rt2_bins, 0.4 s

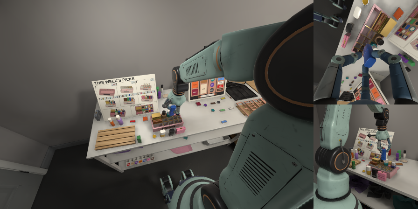R 395 -3 194, 8 -1 -100, 100 -3 8, 32, tips 0 -19 147, 22 12 148, -24 13 148. Base. Camera 49 191 693, 62 -16 -77, -25 -97 0

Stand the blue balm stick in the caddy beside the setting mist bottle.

0 130 129 119 123 126 121 223 128 128 128 128 128 128 128 128 128 128 128 128
